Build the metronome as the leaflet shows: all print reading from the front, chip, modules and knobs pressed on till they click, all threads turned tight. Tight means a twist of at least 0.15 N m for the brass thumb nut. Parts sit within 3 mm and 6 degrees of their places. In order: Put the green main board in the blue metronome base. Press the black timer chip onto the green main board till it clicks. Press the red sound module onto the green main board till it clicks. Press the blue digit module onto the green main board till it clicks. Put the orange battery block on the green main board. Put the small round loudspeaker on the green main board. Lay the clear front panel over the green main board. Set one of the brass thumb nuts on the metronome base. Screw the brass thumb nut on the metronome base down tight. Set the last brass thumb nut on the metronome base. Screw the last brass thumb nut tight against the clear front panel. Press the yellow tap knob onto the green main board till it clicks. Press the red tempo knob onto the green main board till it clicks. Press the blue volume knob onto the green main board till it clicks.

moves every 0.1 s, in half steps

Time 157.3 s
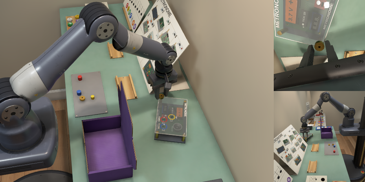C546 R532752486500600501413501450031e476637454

R499498498498394501500
R498498497498394501500
R498498497499394498500
R499498498499396498500
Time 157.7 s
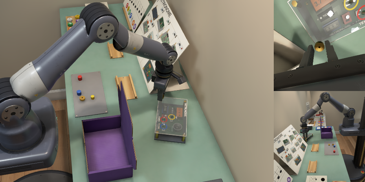C546 R532752486499600501474501403031e476637454

R499498498497396499500
R499498498498396501500
R499498498500394500500
R498498497499396498500
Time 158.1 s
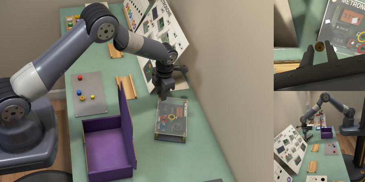C546 R532752486499600500550501413031e476638454

R498498497499396498500
R497496499497396499500
R499498498497396499500
R499498498500396500500
